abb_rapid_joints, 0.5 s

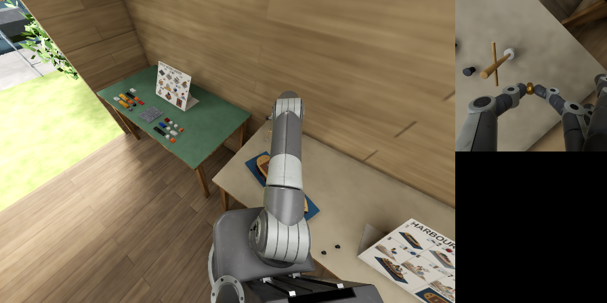R joints 16 72 -15 54 3 60 -37, 745 -286 65, 7 -2 -100, 98 -19 7, 11, tips 0 -20 175, 30 113 166, 0 15 177, -30 112 168. Torso joints 887. Base. Camera 12 148 926, 57 -7 -82, -12 -99 0
MoveAbsJ [16.1,72.4,-14.8,54.0,2.6,60.0,-36.7], vmax, fine, tool0;
g_MoveTo 10.9;
Set_thumb [0.0,-19.7,175.1];
Set_index [30.3,113.0,166.0];
Set_middle [0.0,14.5,177.4];
Set_ring [-30.3,111.6,167.8];
Set_torso [887.3];
Set_base [0.0,0.0,0.0];

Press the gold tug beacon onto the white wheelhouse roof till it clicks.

MoveAbsJ [16.1,71.9,-14.9,54.2,2.3,60.6,-36.9], vmax, fine, tool0;
g_MoveTo 0.0;
Set_thumb [0.0,-6.3,169.6];
Set_index [30.3,97.9,174.5];
Set_middle [0.0,-5.5,168.3];
Set_ring [-30.3,108.5,170.4];
Set_base [0.2,0.0,0.0];
